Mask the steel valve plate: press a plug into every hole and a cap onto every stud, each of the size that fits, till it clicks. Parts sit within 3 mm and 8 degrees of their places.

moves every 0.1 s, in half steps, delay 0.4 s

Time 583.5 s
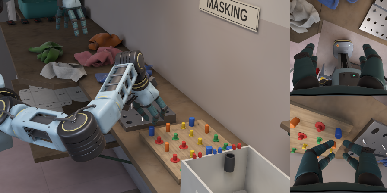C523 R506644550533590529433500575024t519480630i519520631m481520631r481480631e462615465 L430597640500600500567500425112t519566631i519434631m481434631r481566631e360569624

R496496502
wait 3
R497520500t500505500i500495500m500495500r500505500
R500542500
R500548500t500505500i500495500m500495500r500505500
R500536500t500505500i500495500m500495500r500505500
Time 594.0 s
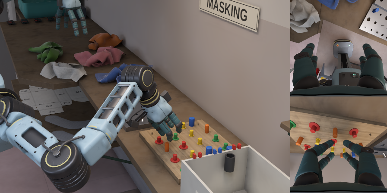C523 R518645525542587527447500585022t519481631i519519631m481519631r481481631e452631456 L430597640500600500567500425112t519566631i519434631m481434631r481566631e360569624

hold
hold
hold
hold
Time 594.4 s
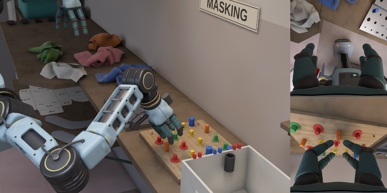C523 R518646524542587526448500585022t519481631i519519631m481519631r481481631e452632456 L430597640500600500567500425112t519566631i519434631m481434631r481566631e360569624

R496498502
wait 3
R497514500t500505500i500496500m500496500r500504500
R499526502
R499530502i500496500m500496500r500504500
R499524502t500505500i500496500m500496500r500504500
Ri500496500m500496500r500504500
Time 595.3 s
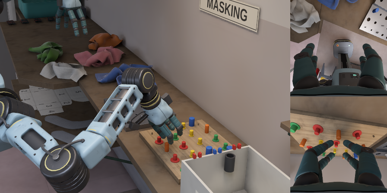C523 R518646524542587526448500585022t519481631i519519631m481519631r481481631e452632456 L430597640500600500567500425112t519566631i519434631m481434631r481566631e360569624

Rt500503498i500495498m500495498r500505498
Rt500513493i500479489m500479490r500521490
R497500500t500522488i500466479m500468480r500532480
Rt500522488i500466478m500471480r500529480
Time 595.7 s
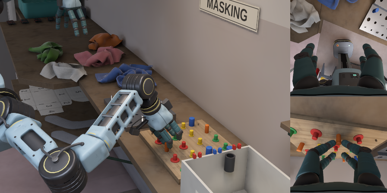C523 R518651524542587526448500585011t519487631i519514631m481514631r481486631e451634455 L430597640500600500567500425112t519566631i519434631m481434631r481566631e360569624

Rt500522488i500466477m500473481r500527481
R496488502i500467478m500474482r500526482
R495468506501498498500t500521489i500467479m500475483r500525483
R492454528501492498500i500468479
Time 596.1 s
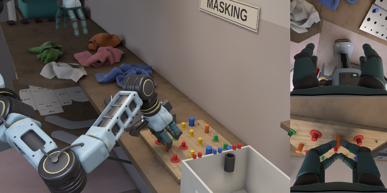C523 R518651524542587526448500585005t519490629i519511630m481505628r481495627e451634455 L430597640500600500567500425112t519566631i519434631m481434631r481566631e360569624

R486450562500482500500
R481460595500472500500t500520490i500469480m500476484r500524484
R476474619500466500500
R471486631500462500500
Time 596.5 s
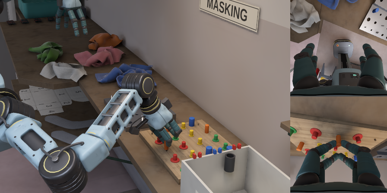C523 R517648526542586527446500584005t519490629i519511630m481505628r481495627e452632456 L430597640500600500567500425112t519566631i519434631m481434631r481566631e360569624

R469494637500460500500i500469481
R467498638502458501500t500519490m500477485r500523485
R469498640503458500500e538426575
R469498640503458500500e536430584
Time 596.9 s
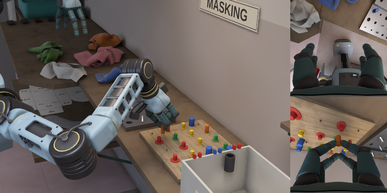C523 R514643543537587533433501574005t519490629i519511630m481505628r481495627e459620462 L430597640500600500567500425112t519566631i519434631m481434631r481566631e360569624

R469498640503458500500e532436594
R468500634503458500500e530448597
R471502625503462500500
R475506605503468500500
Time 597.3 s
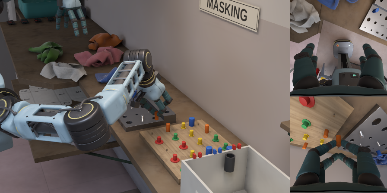C523 R509642566528587540418500557005t519490629i519511630m481505628r481495627e466608474 L430597640500600500567500425112t519566631i519434631m481434631r481566631e360569624

R481510576503476500500
R488510545
R493506520
hold
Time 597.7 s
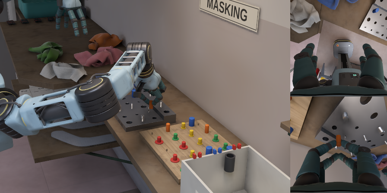C523 R505643587518587546407500538005t519490629i519511630m481505628r481495627e470600489 L430597640500600500567500425112t519566631i519434631m481434631r481566631e360569624

R497500503501498498500
hold
hold
R497502500
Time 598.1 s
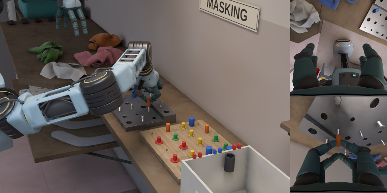C523 R503644593516587547405499532005t519490629i519511630m481505628r481495627e471600494 L430597640500600500567500425112t519566631i519434631m481434631r481566631e360569624

R498506499
R498512499
R500514500
R497518500
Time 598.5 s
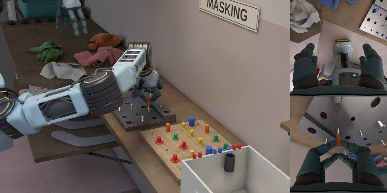C523 R503644593516586548405500531005t519490629i519511630m481505628r481495627e471600494 L430597640500600500567500425112t519566631i519434631m481434631r481566631e360569624

R497520500
R497522500
R498522499
hold
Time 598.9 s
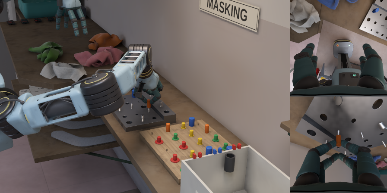C523 R504647593516587548405500531005t519490629i519511630m481505628r481495627e472601494 L430597640500600500567500425112t519566631i519434631m481434631r481566631e360569624

hold
hold
R497500500
hold
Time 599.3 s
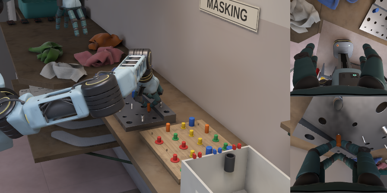C523 R504651593516586548405500531005t519490629i519511630m481505628r481495627e472602493 L430597640500600500567500425112t519566631i519434631m481434631r481566631e360569624

hold
R497500500t500510496i500483492m500488494r500512494
Rt500500501i500501500m500501500r500501500
Rt500498500i500502500m500502500r500498500
R498494499t500496500i500504500m500504500r500496500
R498480499i500503500r500496500
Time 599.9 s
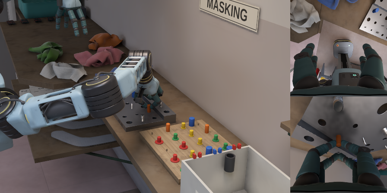C523 R504651593516586548405500531006t519490629i519511630m481505628r481495628e472602493 L430597640500600500567500425112t519566631i519434631m481434631r481566631e360569624

R503466497t500497500
R517466493t500498500i500502500m500506501r500494501
R528476490t500497501i500502501m500507502r500493502
R525496493t500497501i500502501m500507502r500493502
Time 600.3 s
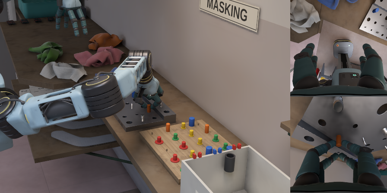C523 R504651593516587548405500531012t519486630i519515630m481508628r481492628e472602493 L430597640500600500567500425112t519566631i519434631m481434631r481566631e360569624

R514514496i500502501m500506502r500495502
R503524500
R499530502r500498501
R502530501i500502501
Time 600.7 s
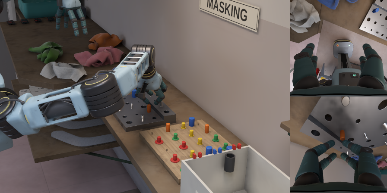C523 R507646592516586548405500531018t519483630i519517631m481514629r481486629e472602493 L429597640500600500567500425112t519566631i519434631m481434631r481566631e360569624

R504530501i500504502
Ri500506503
Ri500506504
Ri500506504
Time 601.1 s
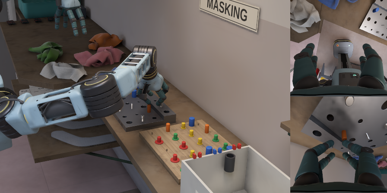C523 R507647592515586548405499531017t519482631i519515629m481518631r481482631e472603494 L429596640500600500567500426112t519566631i519434631m481434631r481566631e360569624

Ri500507505
R504514498i500505504
R504496498
R509484481498506496500i500506504e494490489
R513478448500514497500i500505504e487494460
R517478414500522497500
